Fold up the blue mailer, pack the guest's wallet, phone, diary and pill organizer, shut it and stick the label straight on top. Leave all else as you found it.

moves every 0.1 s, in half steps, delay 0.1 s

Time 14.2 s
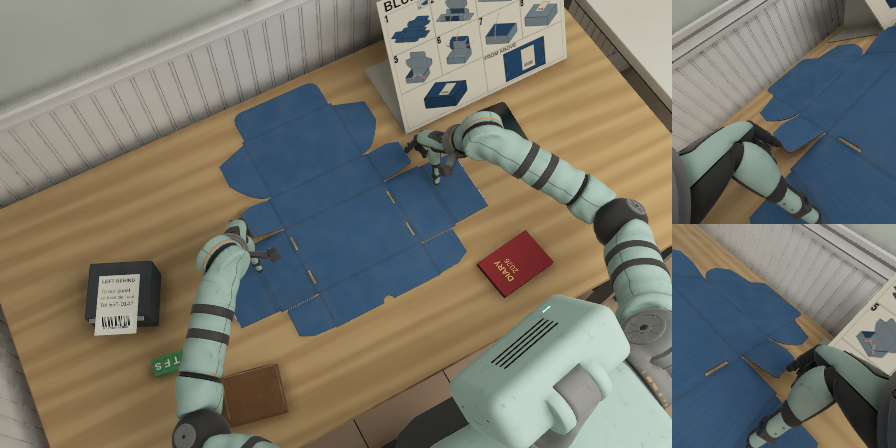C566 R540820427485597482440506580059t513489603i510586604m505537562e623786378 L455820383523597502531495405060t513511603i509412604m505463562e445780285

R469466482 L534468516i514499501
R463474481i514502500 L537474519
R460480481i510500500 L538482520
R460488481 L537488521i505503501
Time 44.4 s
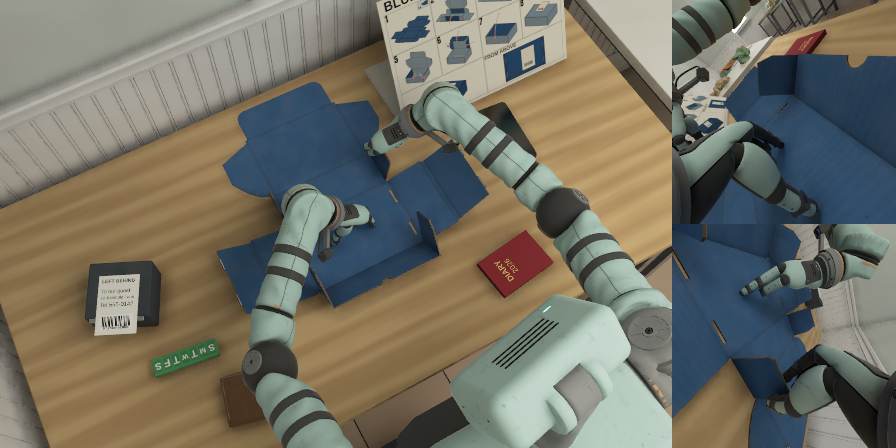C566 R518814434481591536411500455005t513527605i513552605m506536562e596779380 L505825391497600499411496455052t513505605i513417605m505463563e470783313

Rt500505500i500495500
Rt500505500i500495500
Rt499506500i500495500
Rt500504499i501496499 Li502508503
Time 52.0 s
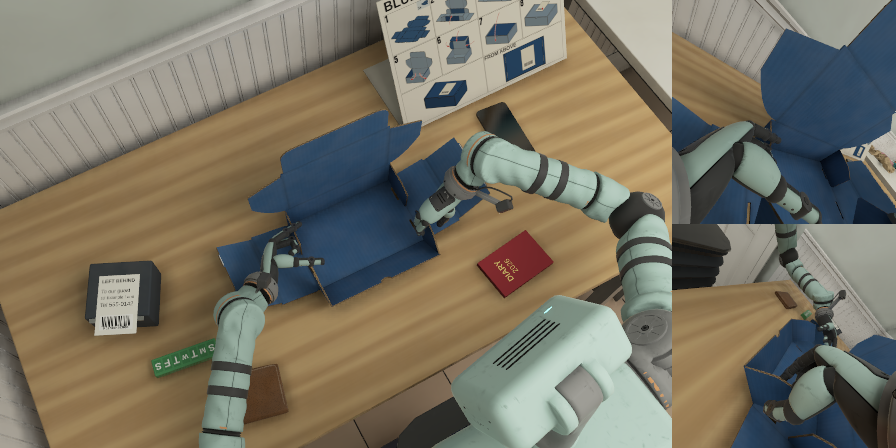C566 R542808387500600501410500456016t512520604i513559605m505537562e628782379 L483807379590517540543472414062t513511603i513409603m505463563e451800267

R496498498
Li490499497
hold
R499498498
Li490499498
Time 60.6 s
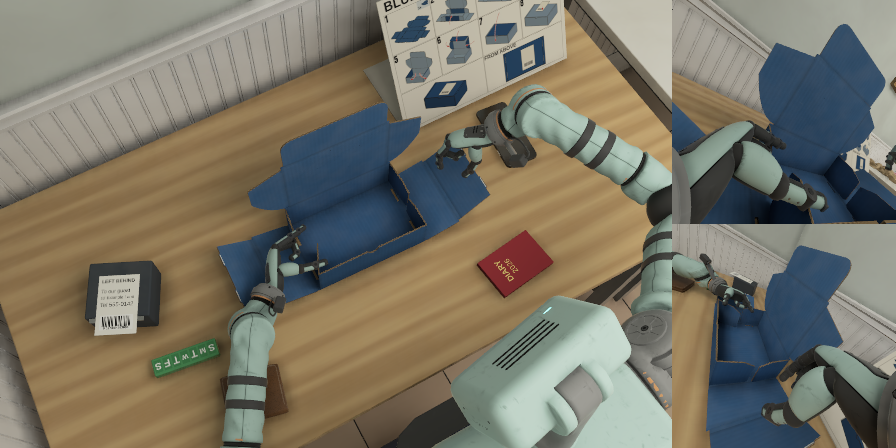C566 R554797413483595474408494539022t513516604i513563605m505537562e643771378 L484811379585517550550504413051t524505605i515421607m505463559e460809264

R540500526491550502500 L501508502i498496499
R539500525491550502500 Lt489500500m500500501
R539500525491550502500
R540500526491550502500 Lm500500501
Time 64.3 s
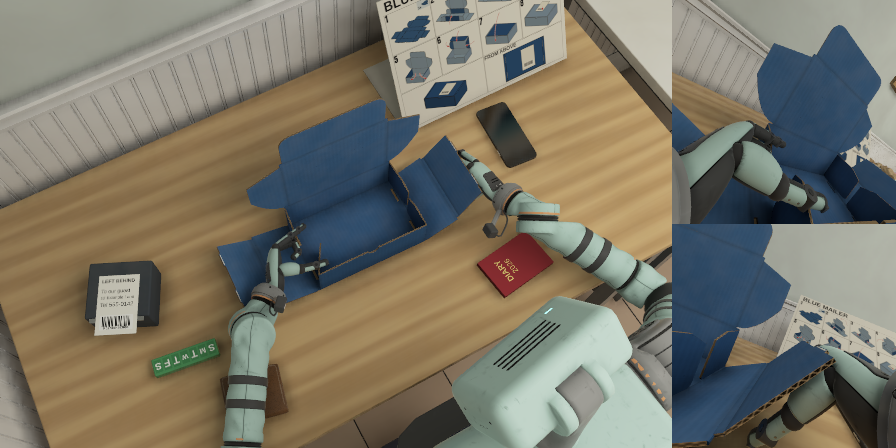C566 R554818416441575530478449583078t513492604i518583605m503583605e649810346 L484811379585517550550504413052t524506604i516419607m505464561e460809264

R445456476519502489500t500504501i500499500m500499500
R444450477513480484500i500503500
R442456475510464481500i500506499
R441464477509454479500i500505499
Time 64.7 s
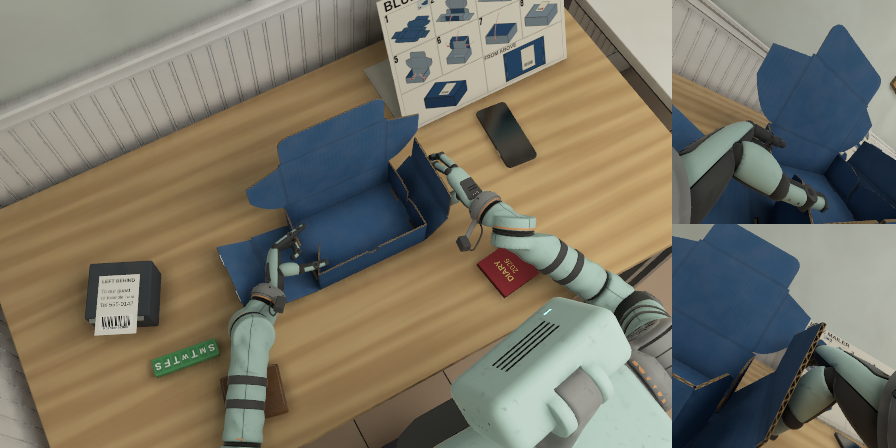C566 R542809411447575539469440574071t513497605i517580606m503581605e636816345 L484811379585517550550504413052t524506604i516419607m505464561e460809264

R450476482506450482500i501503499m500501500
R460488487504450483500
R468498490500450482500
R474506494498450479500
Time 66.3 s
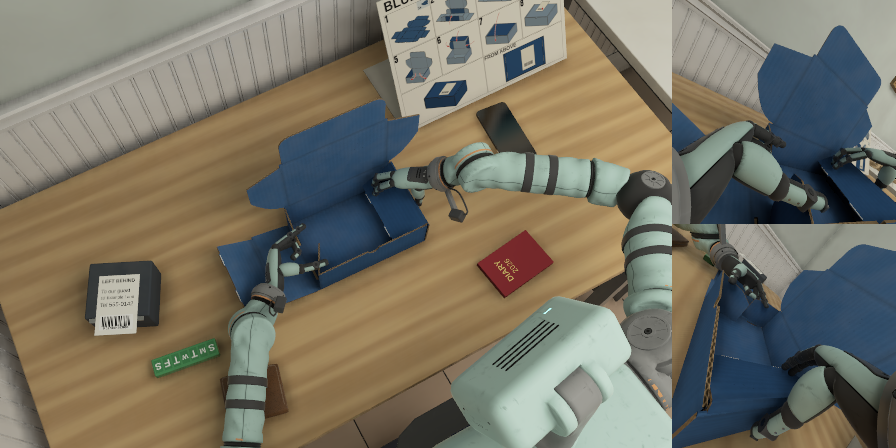C566 R526814406480598503405480525073t513497605i518581605m503583605e628770383 L484811379585517550550504413052t524506604i516419607m505464561e460809264

R490516506508464478500t500504500i500495500
R489516509503462479500t500504500i500495500
R494514508501460483500t500504500i499500500
R498514507500460487500t500504500i500501500
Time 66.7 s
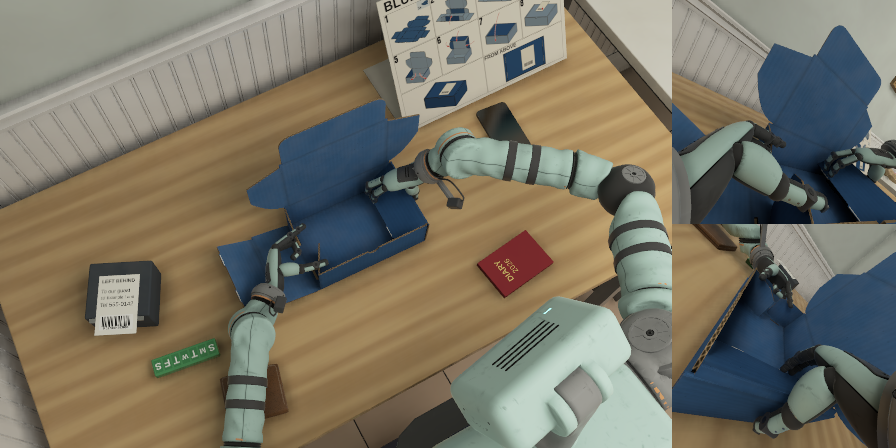C566 R525818407494600503400494498065t513502605i518576605m503584605e620768385 L484811379585517550550504413052t524506604i516419607m505464561e460809264

R499512508501460492500t500504500
R499510508502460496500t500504500
R501506507503464497500
R505504506504470499500t499503500
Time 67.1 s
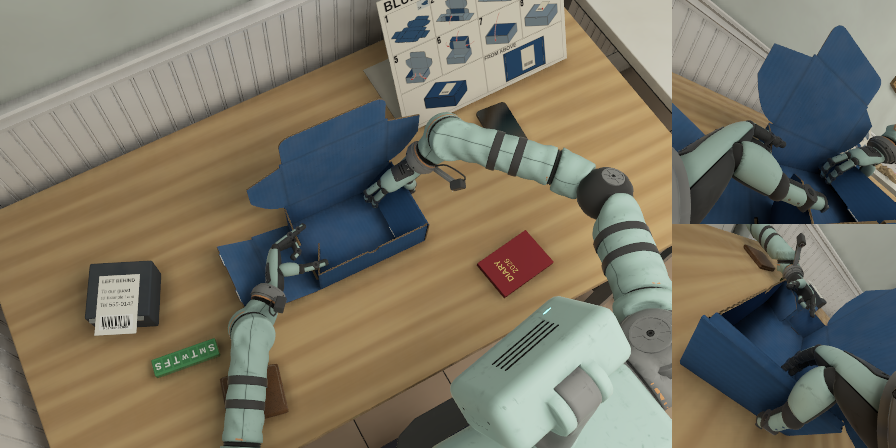C566 R525820409498600503406499467062t513506605i518578605m503584605e612770385 L484811379585517550550504413052t524506604i516419607m505464561e459809264

R505502506503482500500t500507500i500493501m500497501
R507504505t501520497i499483500m500492500
R507502505t502532492i499474498m500487500
R507502505t502529492i499473497m500488499
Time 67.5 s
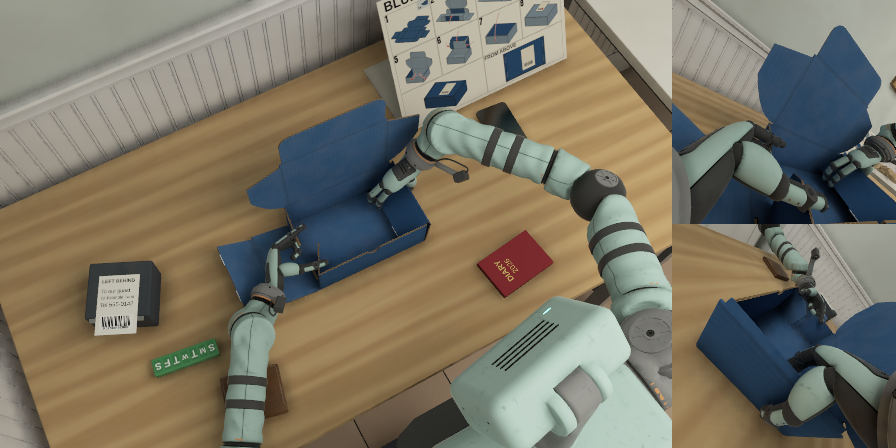C566 R526821410498600504410500457048t513517604i518575606m503579606e609771385 L484811379585517550550504413052t524506604i516419607m505464561e459809264

R504500502t502530489i500473494m500485498
R502500499t503528488i500481494m500485497
Rt503528488i500481493m500487497
R497498497t504527488i499480492m500491498
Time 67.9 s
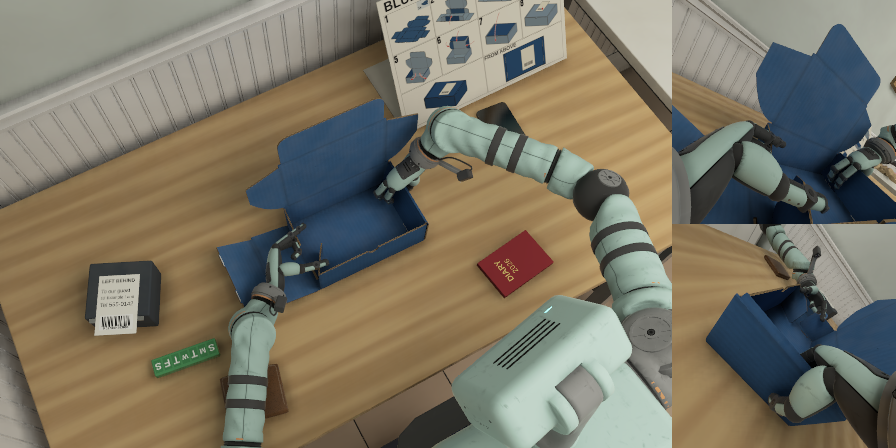C566 R528822411498600505410500457018t513529602i518557604m503561603e610772385 L484811379585517550550504413053t524507604i516419607m505464561e459809264

R497500497t504527487i499479492m500495499
R497502497m500496500
R497502497t504526487
R497504497
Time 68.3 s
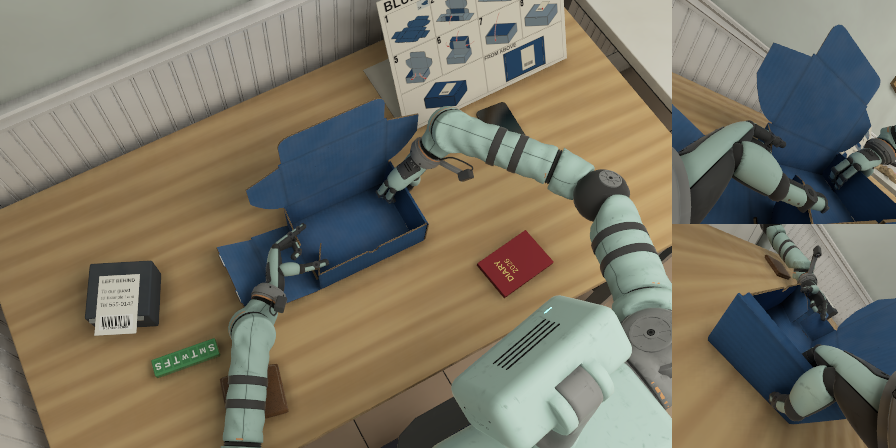C566 R528822411498600505410500457013t513531602i517555604m503557603e610772385 L484811379585517550550504414053t524506604i516419607m505464561e460809264

R497506497t504525488
R497508497
hold
hold
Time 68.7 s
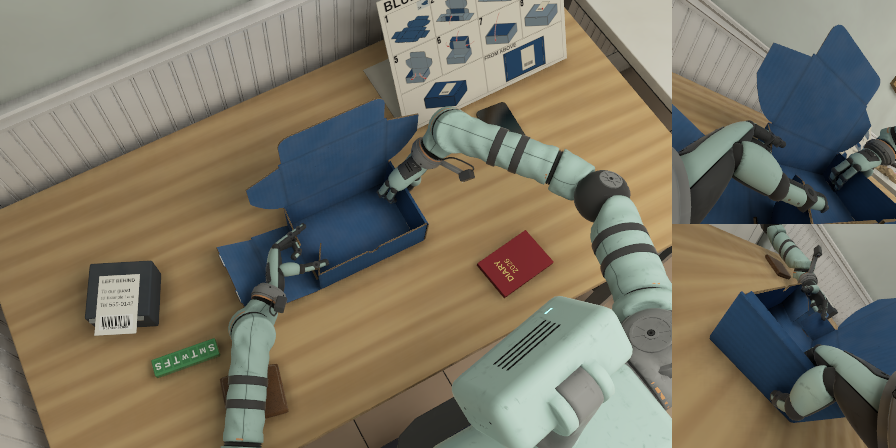C566 R529822411498600505410500457010t513532601i517555604m503556603e611772384 L484811379585517550550504413053t524506604i516419606m505463561e460809264

R495508497t504522489i500480492m500497499
hold
hold
R496510495
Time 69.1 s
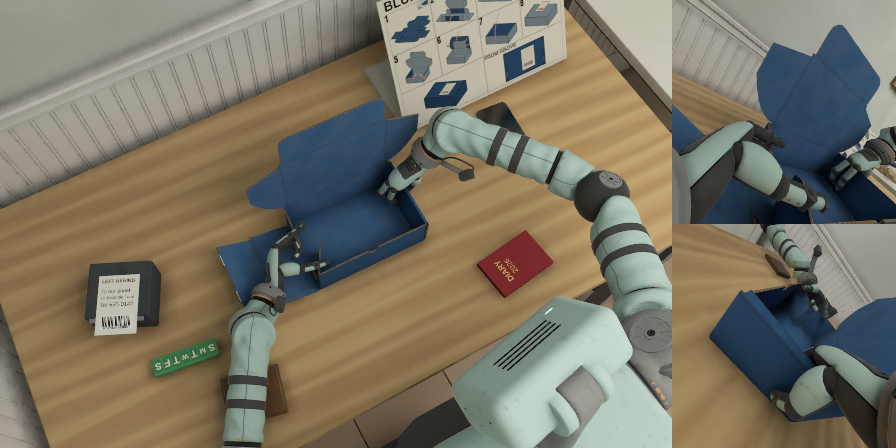C566 R529823412498600505410500457009t513533601i520553604m503555602e610772384 L484811379585517550550504413053t524506604i516419606m505463561e460809264

hold
hold
hold
R496510493514498507500
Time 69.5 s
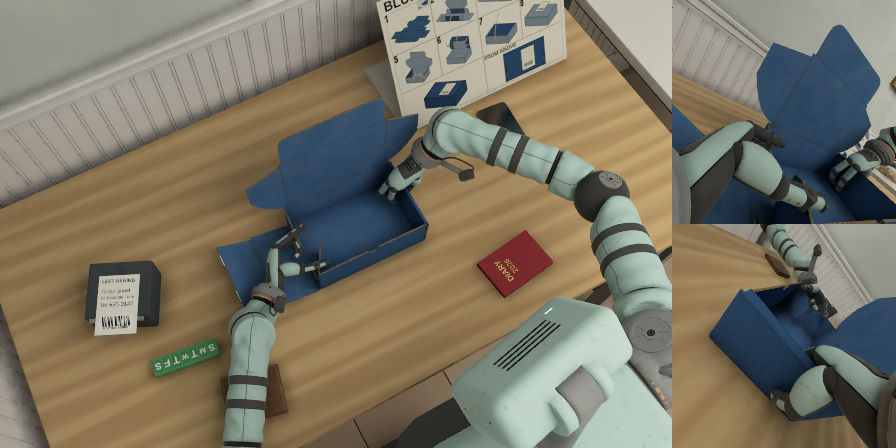C566 R529823412498600505410500457008t514533601i521553604m503555602e610772384 L484811379585517550550504413053t524506604i516419606m505463561e460809264

R497508490527498514500t503521490i496482492m500498499
R499510490531500515500
R499510490531500515500
R498510491531500518500
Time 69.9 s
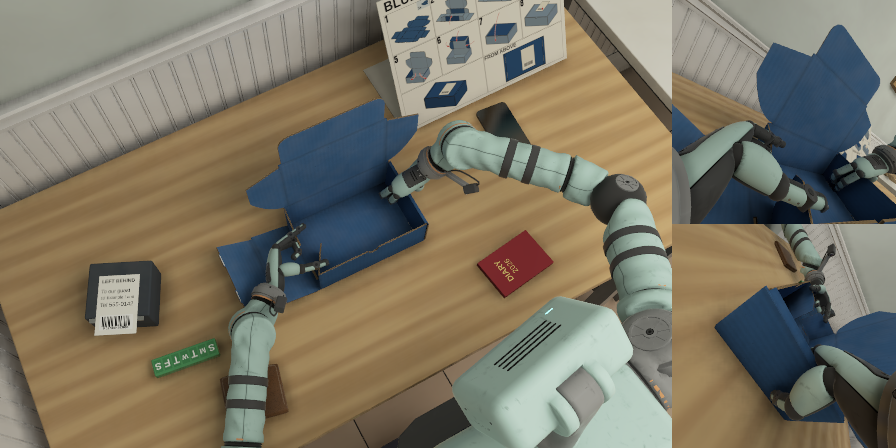C566 R529823411488596525410500457007t513533601i518552604m503554602e618774384 L484811379585517550550504413053t524506604i516418606m505463562e460809264

R498512491530500519500
R499514493528500521500
R499516493525498521500t504525487i499485494m500501501e533526483
R500520494521498519500
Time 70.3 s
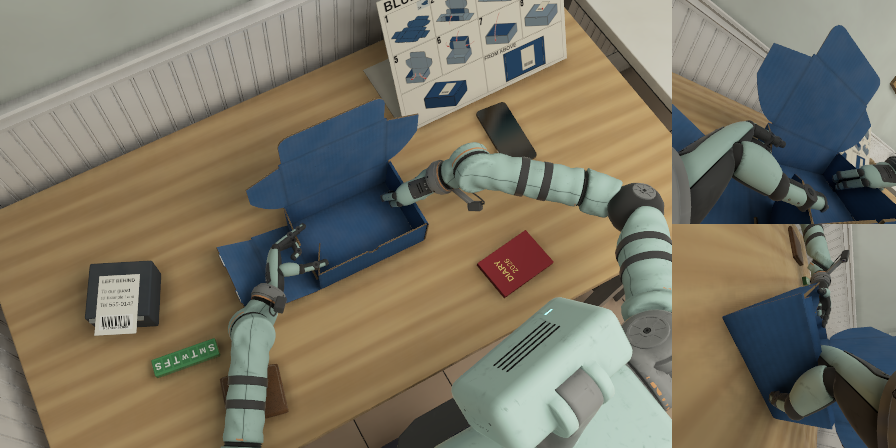C566 R528822411477587544409497458008t513531603i518549603m503553601e627778381 L484811379585517550550504413052t524506604i516418606m505463562e460809264

R502524496516498515500
R502530496504496507500i500490495
R502532496497494503500
R502530496510494505500
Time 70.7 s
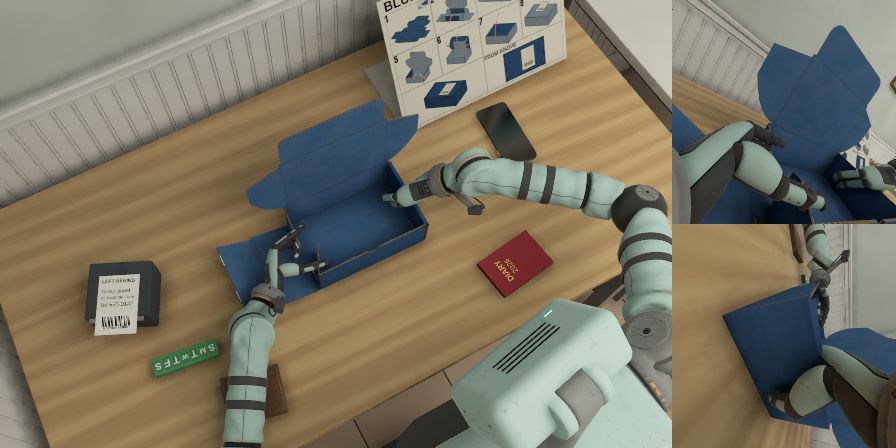C566 R528822411476586545409496459007t513530603i517546602m503554603e628778381 L484811379585517550550504413052t524505604i516418606m505463562e460809264

R502528496523494509500
R500500503500500500500 L500500503500500500500
hold
R497502500502498509500t504529485i500483493m500495499
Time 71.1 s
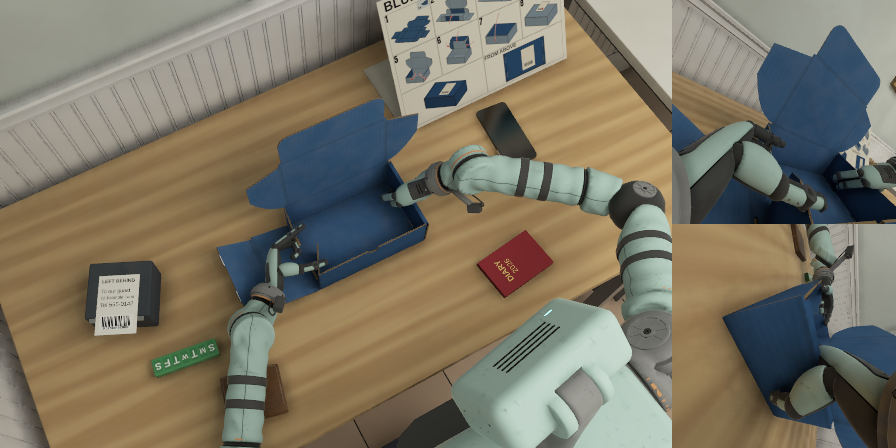C566 R529822412481588544408499461006t513533602i517548603m503554603e627776382 L484811379585517550550503413052t522506604i515419606m505463561e459809264

hold
Ri500482492
Ri501483492
R499512496504494505500t503522490i501488495m500501501
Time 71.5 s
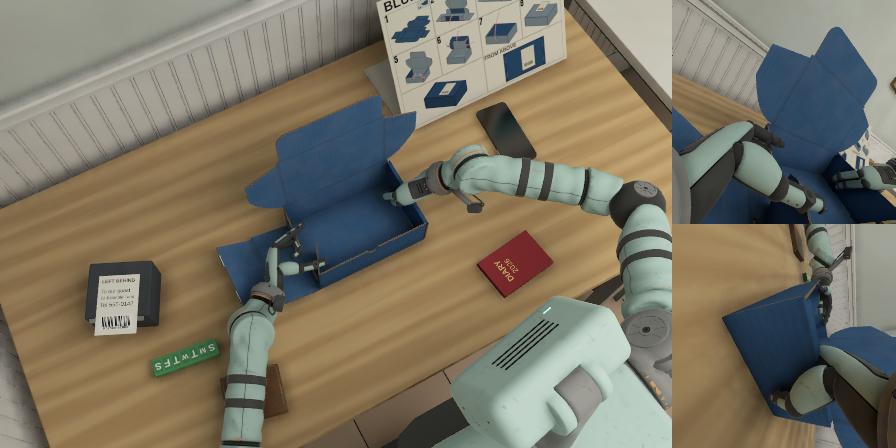C566 R529822411479587545408498460004t513532603i516548604m503551602e627777381 L484811379585517550550504413053t521506604i515418606m505463561e459809264

R498526491508490506500t501517493i499492496m500503501
R501532489512492511500t501514495i498495498m500504501
R504532492517494520500t501512496i499498499m500504501 Lt492500500
R505534496509494516500t502511496i499500500m500504501
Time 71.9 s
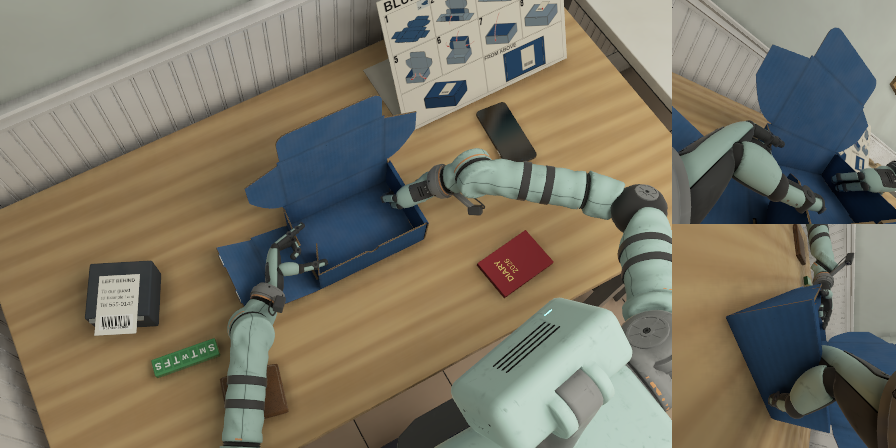C566 R528822411475585547409497458008t512529604i518546603m503553603e628778381 L484811379585517550550504413053t521505605i514417606m505463562e459809264

R501502504495500494500t502513496 L500500503500500500500
R501498504503500500500
Rt503511497i500498499
Ri500496499
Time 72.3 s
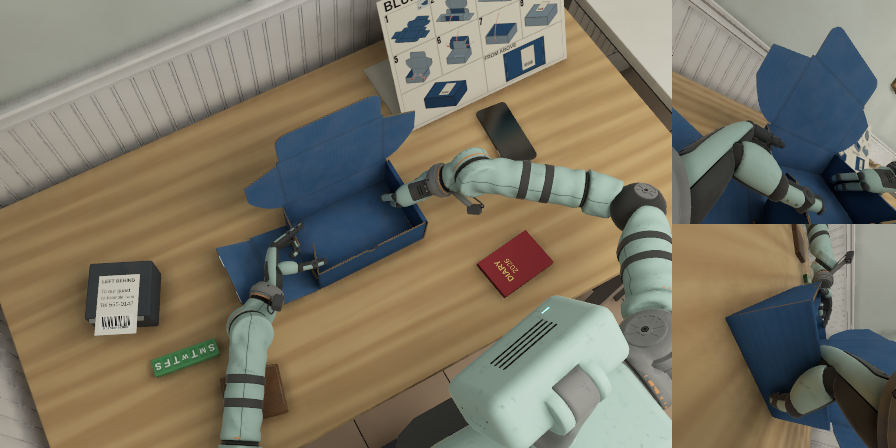C566 R528822411475584547409496459010t512530604i517548604m503557604e628778381 L483811379585516550550503413053t520506605i514419606m505463561e459809264

Rt501510497m500499500
R502510493503496503500t501518493i500492497m500497499
R504524492500494500500t503529486i500485493m500493498
R505530490503494503500t505532482i500484491m501492497
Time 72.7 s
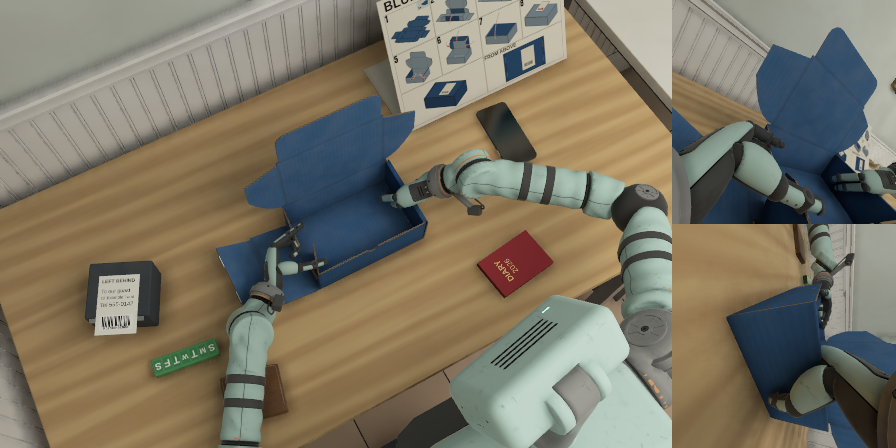C566 R528822411474584548409496458009t511530604i517546603m503555604e629778381 L483810379585516550550503413053t519506605i514418606m505463562e459808264

R506530492513496515500t507534482i499484492 L503502500
R501500502500500500500 L501498502500500500500
R501500502500500500500t507534481
Rt507532482i501482491
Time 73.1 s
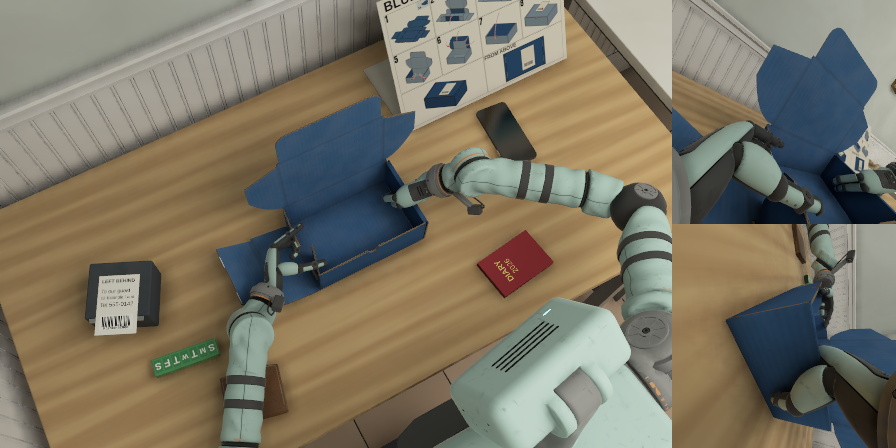C566 R528822411477586546409498459004t510532604i516547604m504550601e628777381 L483810379585516550550502413053t518506605i513417606m505463561e459808264

Rm500497500 Li499498499
hold
hold
hold
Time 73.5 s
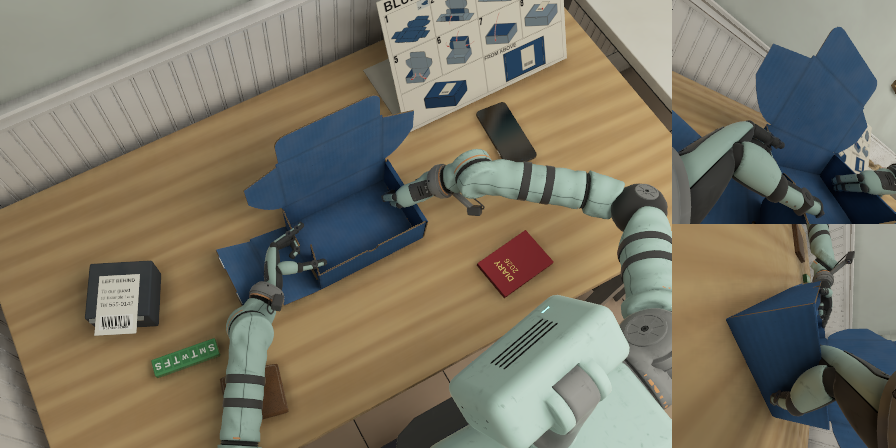C566 R528822411475584548409496459004t510532604i516547604m504549602e629778381 L483810379585516550550502413053t518506604i513419606m505463561e459808264

R503516495501494502500t506529485i501484493m499498499
R504528492502492499500t505522490i501489495m499501500
R505530493509494508500t505519492i502492497m500504501 Lt495500500i500495499m500500501
R506530495514496520500t505515494i502495498 L501502502t494500500
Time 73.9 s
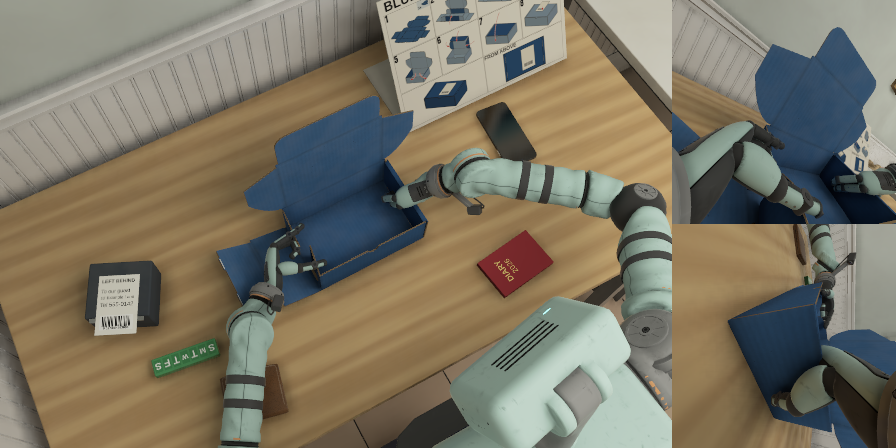C566 R528823411475585547410497457005t509531604i516547604m503550602e628778381 L483810379585516550550503413053t517507604i513419606m505463561e459808264

R501500502500500500500t505513496i501497499m500504502 L503500503500500500500i500496499
R503500503499500498500i500497499 Lt493499500i500496499
Rt504513496 Lt492498500i499496499
Ri500494498 L502498499
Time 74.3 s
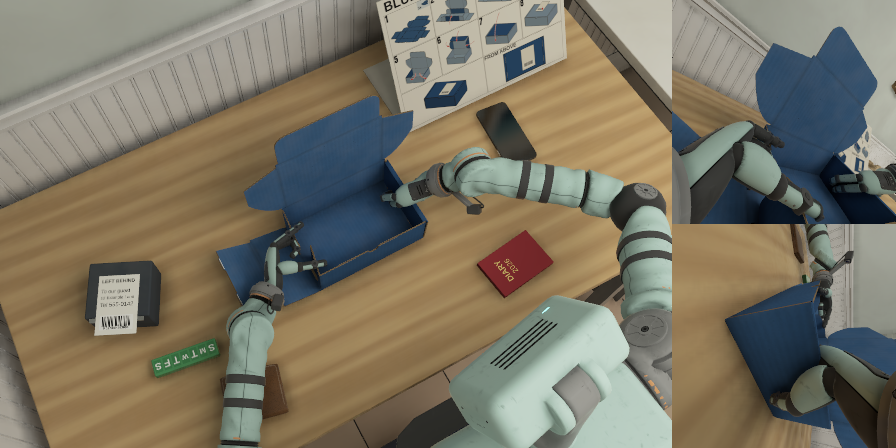C566 R528822411475585546409495459007t511531604i518548604m504554604e628778381 L483810379585515550550502413055t516508604i514417606m505463562e459808264

Lt491498500i498496499
Rt502511496i499495498 Lt491498500
Rt502510497i499496499m500501500
R502504499t502511496 Lt492498500i499496499
R503514497502496499500t503521491i500489495m500497498 Lt492498500
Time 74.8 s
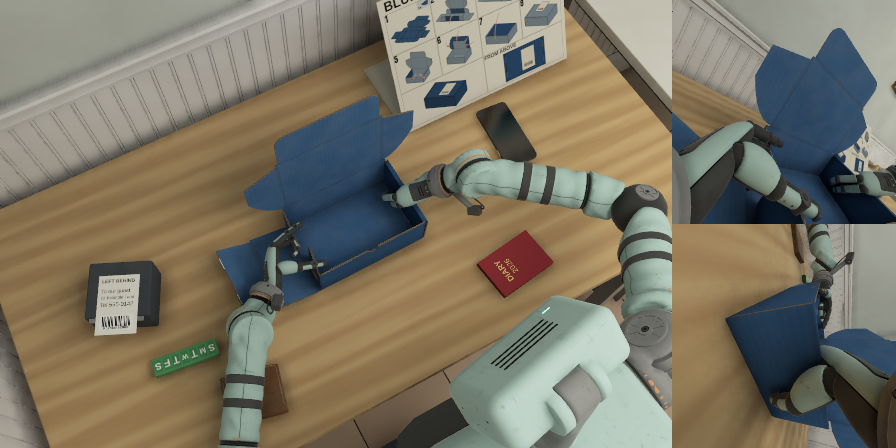C566 R528822411474584547409495459008t511531604i517548604m503554604e629778380 L483810379585515550550502413055t514507604i513416605m505463562e458808264

R505530493502492496500t505532483i499482491m500493497 Lt492498500
R506532492507494505500t507533481m500493497 Lt492498499
R508532494514496517500t508534481i498482491m500494498
R500500503499500498500m500497499 L501500504500500500500i499499500
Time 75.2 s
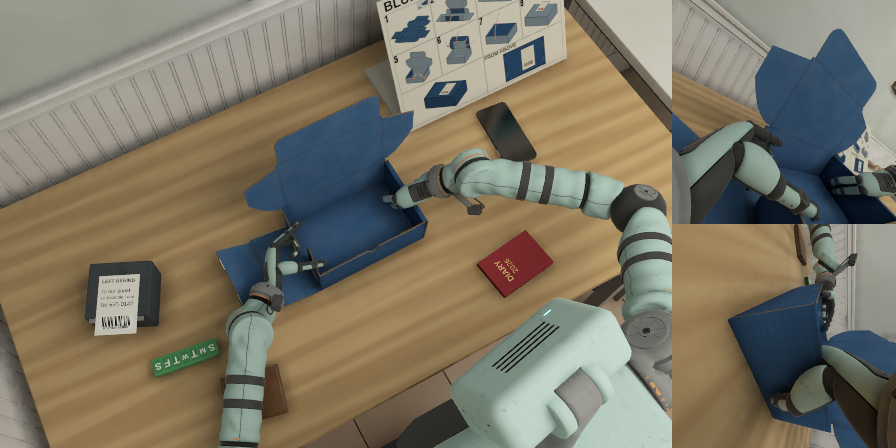C566 R528823411474584547410496457004t509531604i518546604m503549602e628778380 L483809379585515550550502413056t513507604i512413605m505463562e459808264

R503502503497500497500
R498502501 L501498502t493497500i499499500
Ri498481490 L503498497t495498500
hold
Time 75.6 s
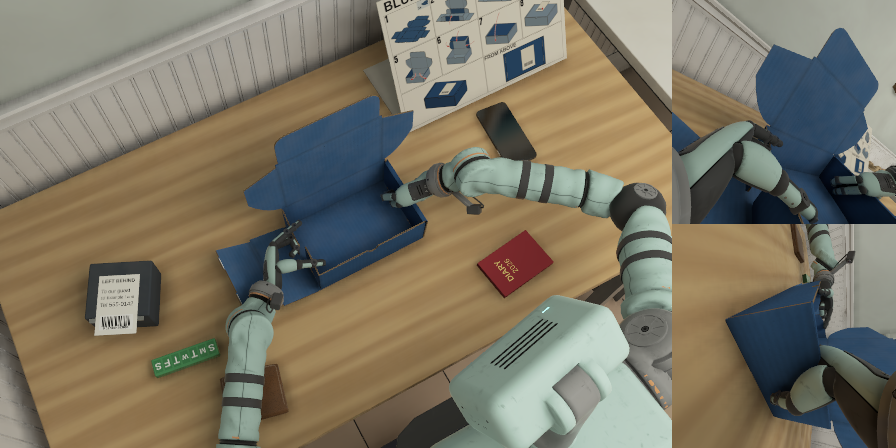C566 R528823411475585546409496459004t511532604i519547604m503549602e628778381 L483809379585515550550501414055t511506604i512414605m505463562e458808264

R503504497t506531483i498483491 Lt494499499
R505516496503494500500t505524489i499487494m500499500 Li500499500
R505528493503492497500t504519492i499491496m500501501 Lt494500499
R508532494509494508500t504516494i499493497m500503501 Li501500500
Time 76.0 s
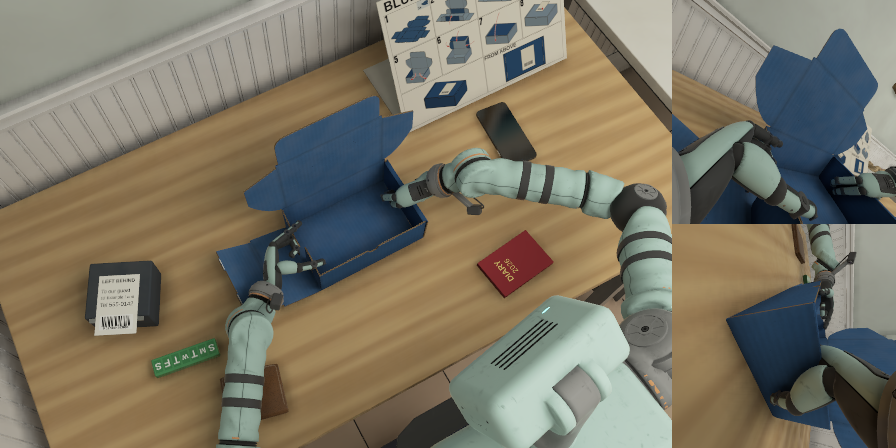C566 R528823411475585547409497458004t510532604i518547604m503549602e628778381 L483809379585515550550501414053t511505604i512415605m505463562e458807264

R509532495516496518500t505514495i500495498m500504501
R501500502500500500500t505514495m500503501 L503498503500500500500t496501500
Rt504515495i500496499 Lt496501500
hold
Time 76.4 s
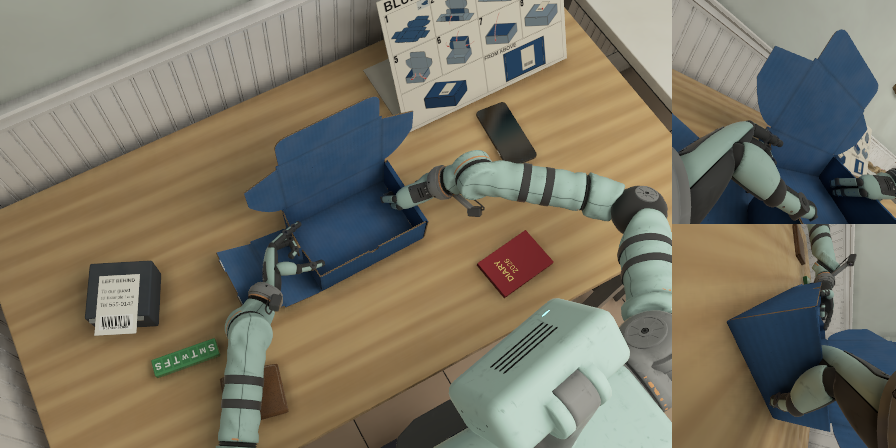C566 R528823411477586546409498458007t509530604i518547604m503553603e627777381 L483809379585514550551501414055t511506604i513415605m505463562e458807264

Rt503513496
Rt503512496i499494498 Lt497498500
Rt503511497i499495498m500501501 Lt498498500
R505506496503496500500t503510497i499496498
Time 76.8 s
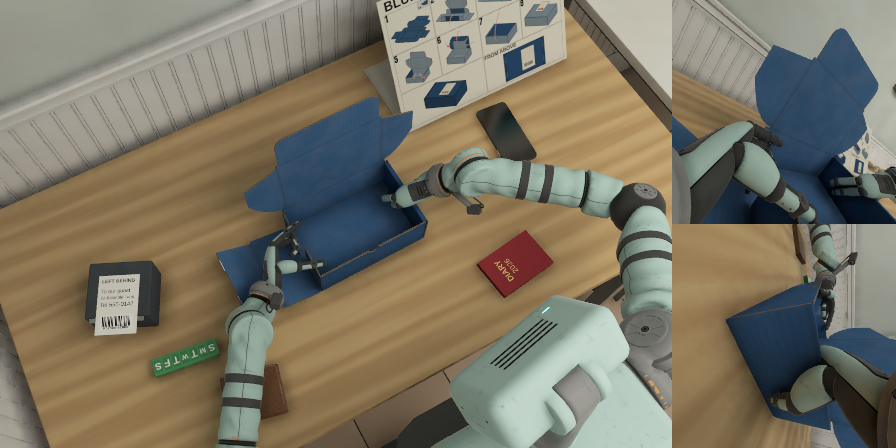C566 R528823411475585547409497458007t510531604i518548605m503553604e628778381 L483809379585514550550501414056t510508604i513415605m505463562e458807264

R506510498499496496500t502509497 Lt499498500
R504508499487496490500i500497499m500501500
R503506503473496486500t503508498 L499490498500500503500t500499500
R501502504466498484500t505507498 L489452496496500508500
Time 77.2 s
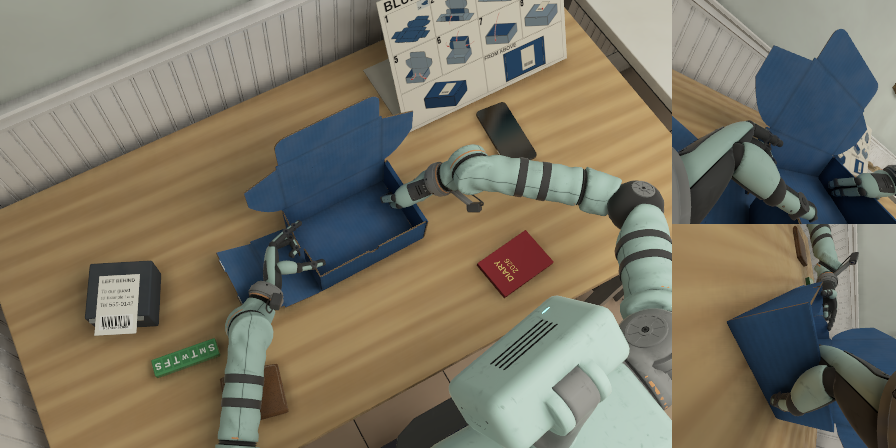C566 R528823411479588542410499456008t509531604i517548604m503554605e626776382 L483809379585515550550501414054t511506604i513415605m505463562e458807264

R500500506465500483500 L474420491492502515500t501501500
R498498504465498483500t503505499 L453438479485504526500t502501500
R498496501469498485500 L437468472479504537500
R500496500482500491500t501504499 L432480469477504541500
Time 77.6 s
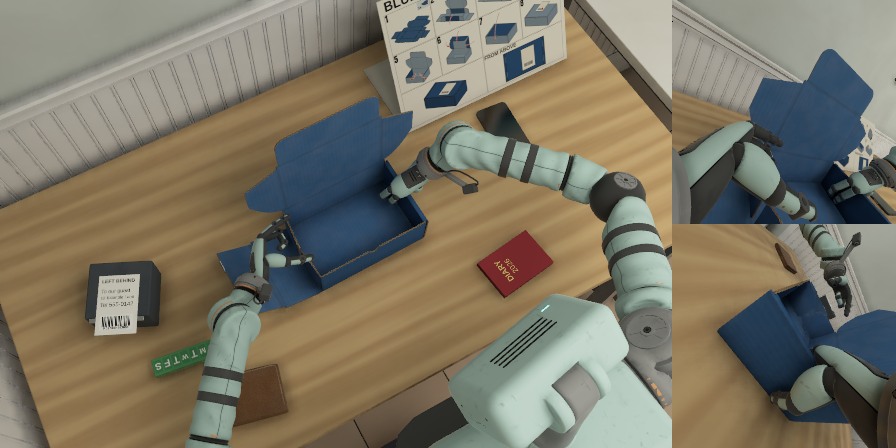C566 R528824411490598517410499456008t511532604i518550605m503555604e617773384 L477798377583528548549501413055t511506604i513415605m505463562e445792263

L433484470477504541500
L434486469475504542500
L434486469474504540500
Rt501503499i500497499m500501500 L433486470475504539500
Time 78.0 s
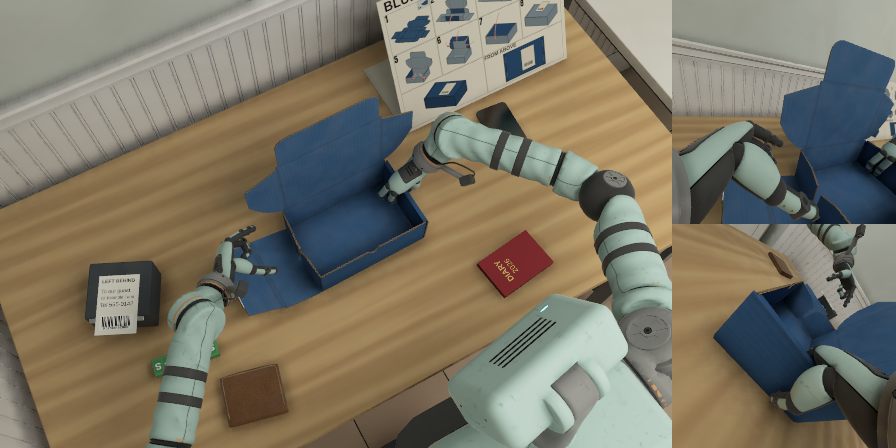C566 R528824411494599509410498456008t511532604i518550605m503555604e614773384 L460796370570561537547500412055t512506604i513415605m505463562e437775259

Rt501502499 L433488470475504542500
L434488472475504542500
L442490475477504538500
L469492485487502522500
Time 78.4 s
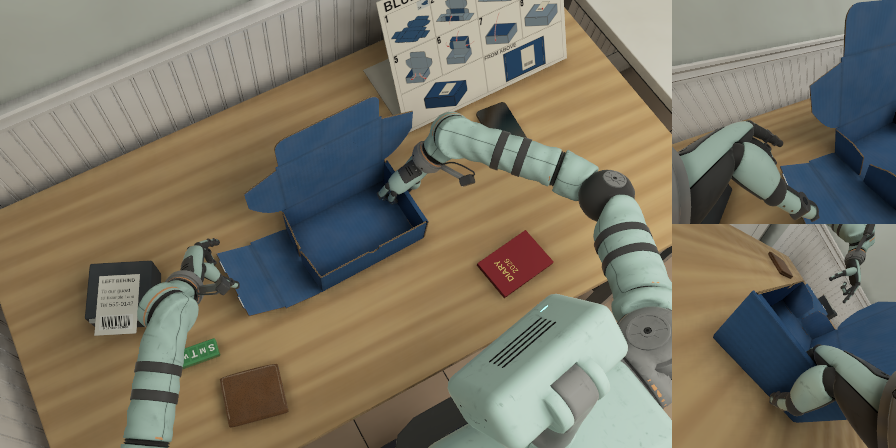C566 R528824411494599509410499456009t511531604i518550605m503556604e614772384 L444795363548585522544498410055t512506604i513415605m505463562e434763258

L492494494
hold
hold
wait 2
R503496497 L506498500
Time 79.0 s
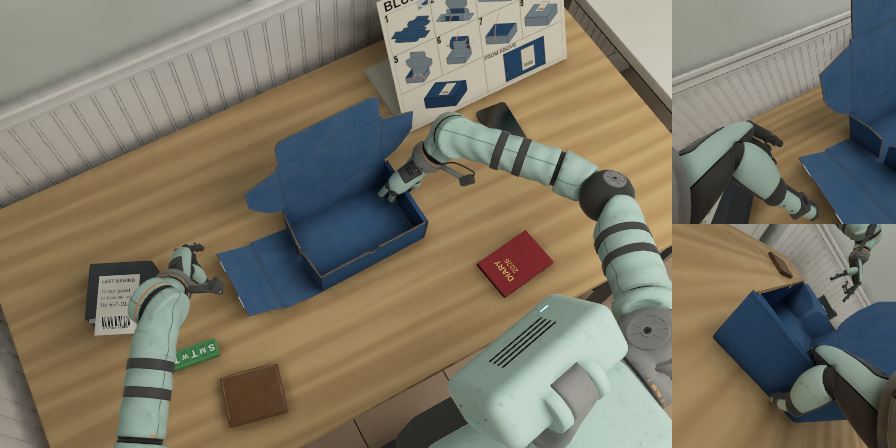C566 R528824411494599509410499456009t511531604i518550605m503556605e614772384 L439794361540590516544497410055t512506604i513415605m505463562e433760259

R506496498
hold
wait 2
R502498499 Lt500502500i500498499m500500501
Lt500508498i501491497m499497510
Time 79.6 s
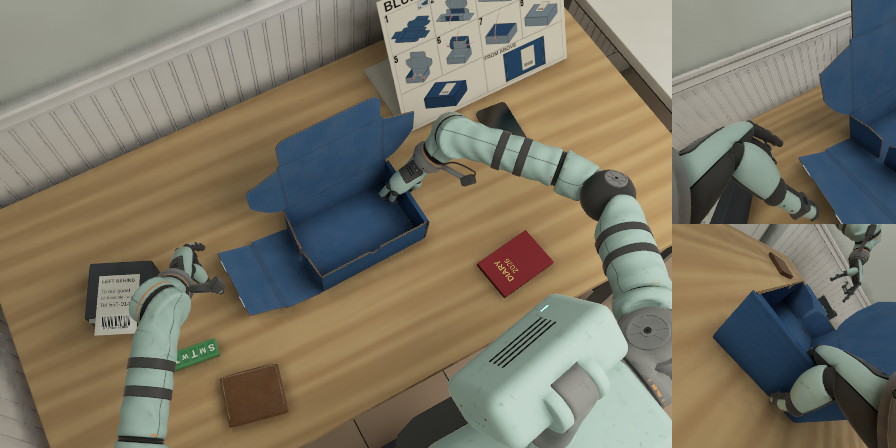C566 R529824411494599509410499456009t511531604i518550605m503556605e614772384 L440794362540590516544497410055t512506604i513415605m505463562e433760259

Lt499515494i503486494m498474531
Lt500520488i504481489m498449533
Lt500517488i504485489m499436519
Lt499511491i502488490m500446499
